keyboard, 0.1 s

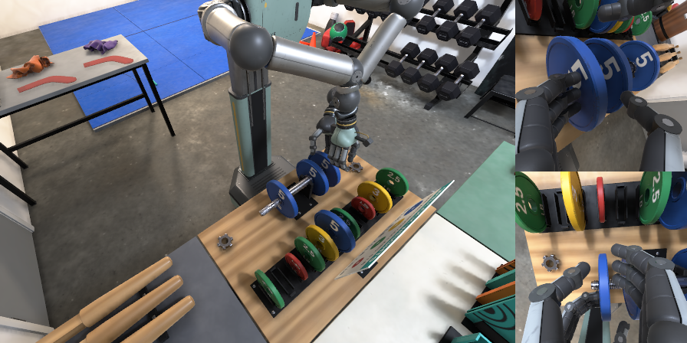R 275 665 579, 16 96 -21, -79 0 -62, 28, tips 0 -24 145, 23 22 147, 0 22 146, -23 22 146. L 205 711 664, -32 57 -75, -80 -60 -11, 52, tips 0 35 145, 23 -34 147, 0 -35 147, -23 -35 146. Base. Camera 866, -4 77 64, 100 5 0

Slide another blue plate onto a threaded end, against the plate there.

R> d2 r2 s1 L> r1 s2 e1 j3 z3
